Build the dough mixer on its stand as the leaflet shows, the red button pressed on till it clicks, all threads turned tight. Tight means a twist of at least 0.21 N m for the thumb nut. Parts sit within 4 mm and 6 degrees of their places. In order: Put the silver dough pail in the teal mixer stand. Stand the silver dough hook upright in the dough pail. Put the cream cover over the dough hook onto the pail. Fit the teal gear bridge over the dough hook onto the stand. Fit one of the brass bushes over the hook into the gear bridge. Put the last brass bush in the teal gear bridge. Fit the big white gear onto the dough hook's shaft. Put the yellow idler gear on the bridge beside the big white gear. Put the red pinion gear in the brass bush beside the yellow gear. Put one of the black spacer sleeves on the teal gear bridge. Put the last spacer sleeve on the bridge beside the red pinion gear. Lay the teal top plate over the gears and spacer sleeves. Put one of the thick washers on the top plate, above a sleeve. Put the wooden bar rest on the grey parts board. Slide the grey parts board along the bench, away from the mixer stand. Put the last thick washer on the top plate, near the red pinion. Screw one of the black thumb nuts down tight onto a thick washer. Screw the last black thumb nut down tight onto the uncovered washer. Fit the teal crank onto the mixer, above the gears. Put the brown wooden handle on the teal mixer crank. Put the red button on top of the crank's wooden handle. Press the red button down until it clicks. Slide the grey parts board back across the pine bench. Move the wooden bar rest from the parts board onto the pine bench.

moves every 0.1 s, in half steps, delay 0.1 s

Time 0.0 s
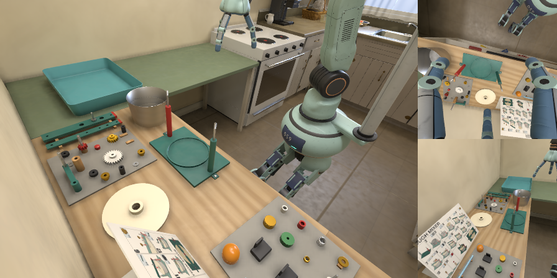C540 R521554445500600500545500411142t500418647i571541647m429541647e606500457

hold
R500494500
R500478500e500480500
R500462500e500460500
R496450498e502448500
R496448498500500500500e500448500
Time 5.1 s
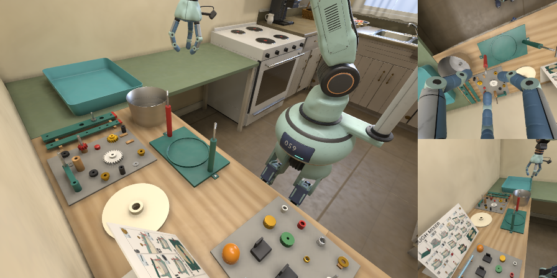C540 R480566455493599492485491402049t500463647i526515647m474515647e570493439

R446574586496530502500t500504499i493496498m507496498
R444576586496530502500t500515495i478487490m522487490
R446576584496530502500t500504499i495497498m505497498
R446578584496532500500t500515495i485491492m515491492
R448580580494534500500t500497503i512507505m488507505
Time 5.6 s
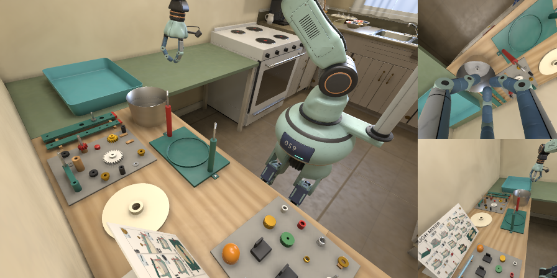C540 R465586479490599490458486411018t500477644i512507642m488507642e553508453

R448586578494534502500
R450592570494536502500
R454598560494536500500t500497501
R466598540496526500500
R478592520498514502500
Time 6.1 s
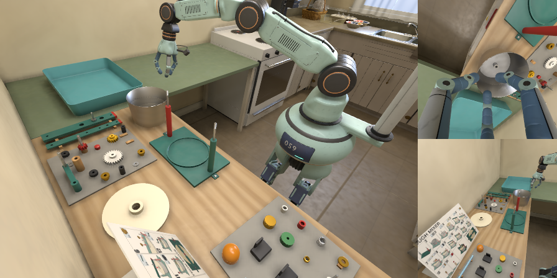C540 R452611498487598487431482430035t500474647i522513647m478513647e539536468

R486568504
R492546498
R496522498500500500500
R500508498
hold
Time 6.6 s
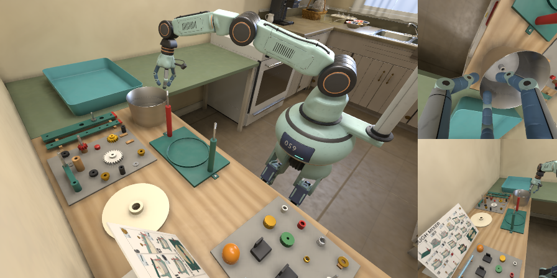C540 R450624499486598487429481433036t500474647i523513647m477513647e535548471

hold
hold
R496514498
R492532494
R492550492
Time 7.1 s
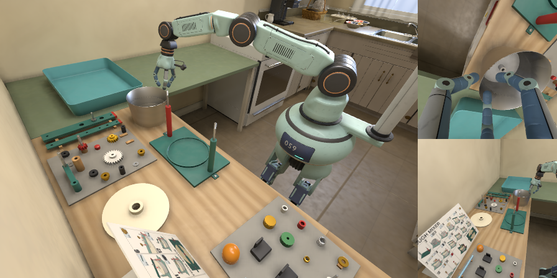C540 R449627499486598487429481433036t500474647i523513647m477513647e535551471

R492560492
R492564494
R494562494500502502500
R496548496
R498536498500500500500
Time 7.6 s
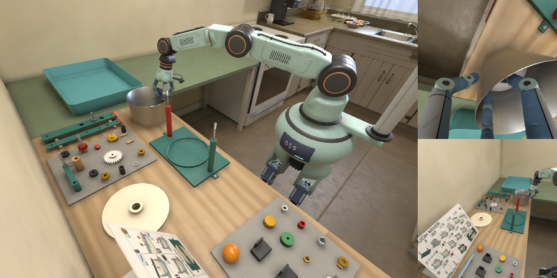C540 R447642497486598487428481433036t500474647i523513647m477513647e533559470

R498522500
R498514500
hold
hold
hold
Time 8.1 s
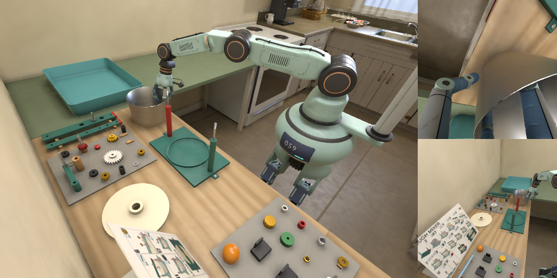C540 R447647497486598487428481433036t500474647i523513647m477513647e532564471

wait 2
Rt500505500i496498500m504498500
hold
Rt500505500i495497500m505497500
Rt500505500i495497500m505497500
Rt500505500i495497500m505497500
Rt500505500i495497500m505497500
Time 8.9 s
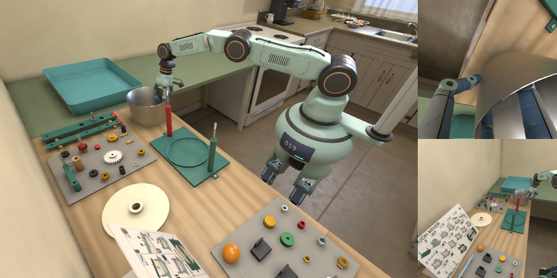C540 R447647497486598487428481433025t500480647i518510647m482510647e532564471

Rt500503500i495497500m505497500
Rt500500499i495497500m505497500
Ri495497500m505497500
Rt500499500i495497500m505497500
Ri495497499m505497499
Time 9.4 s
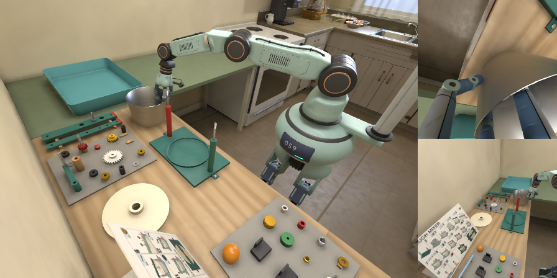C540 R447647497486598487428481433013t500483646i511506647m489506647e532564471

Ri495497499m505497499
Rt500501499i498499499m502499499
Rt500511496i488493493m512493493
Rt500506500i497498500m504498500
Rt500505498i493497496m507497496
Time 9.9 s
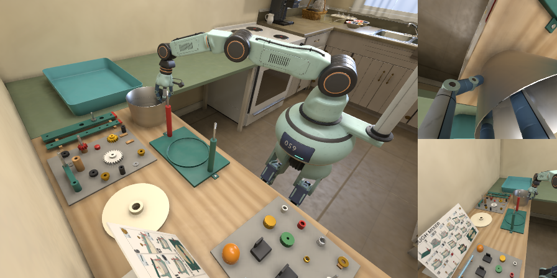C540 R447647497486598487428481433002t500485646i506502646m494502646e532564471

Rt500517490i477488482m523488482
Rt500529479i465481463m535481463
R500496500t500532476i462480457m538479457
R500488500i462480457
R500474500i463480458m535480460
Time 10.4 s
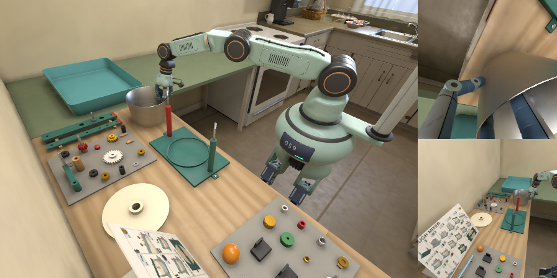C540 R447647497486598487428481433000t500488645i504501645m498501644e532564471

R500460500
R500440500
R500418500
R502398500
R504388498
